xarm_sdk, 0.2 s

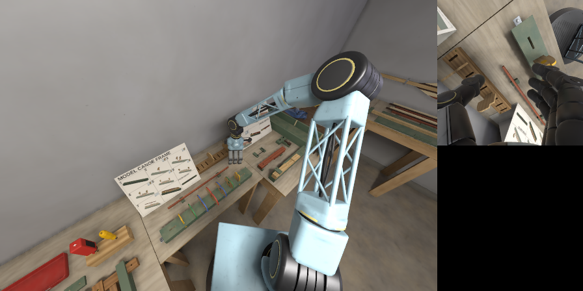R 626 193 179, -5 0 -100, -98 -19 5, 87, tips 0 -62 176, 30 49 178, 0 47 178, -30 49 178. Base. Camera 18 213 951, 66 9 -74, 13 -99 0
arm.set_servo_cartesian([626.5, 193.0, 179.2, 177.1, 0.5, -79.2])
arm.set_gripper_position(484)
arm.move_thumb(0.0, -62.5, 175.9)
arm.move_index(30.3, 49.2, 178.2)
arm.move_middle(0.0, 47.5, 178.3)
arm.move_ring(-30.3, 49.2, 178.2)
base.move(0.0, 0.0, 0.0)

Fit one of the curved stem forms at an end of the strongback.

arm.set_servo_cartesian([654.4, 203.6, 179.0, 177.1, 0.5, -88.6])
arm.set_gripper_position(370)
arm.move_thumb(0.0, -51.4, 175.9)
arm.move_index(30.3, 37.7, 178.2)
arm.move_middle(0.0, 36.0, 178.3)
arm.move_ring(-30.3, 37.7, 178.2)
base.move(0.3, 0.0, 0.0)
